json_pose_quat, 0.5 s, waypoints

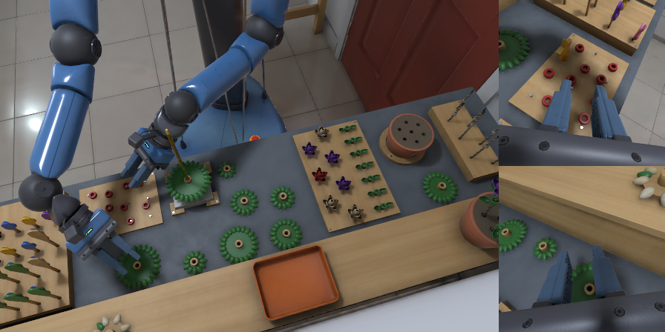R 749 -51 103, 40 69 -60, 86 -50 0, 28. L 548 -102 84, 57 -56 -60, -70 -72 1, 28. Base. Camera 867 241 883, -43 -7 -90, -12 99 -2
{"right": {"position": [0.749, -0.051, 0.103], "rotation": [0.224, -0.776, -0.445, -0.387], "gripper": 0.028}, "left": {"position": [0.548, -0.102, 0.084], "rotation": [0.169, 0.831, -0.335, 0.411], "gripper": 0.028}, "base": [0.000, 0.000, 0.000]}

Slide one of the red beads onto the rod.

{"left": {"position": [0.601, -0.133, 0.061], "rotation": [0.163, 0.836, -0.322, 0.414]}}
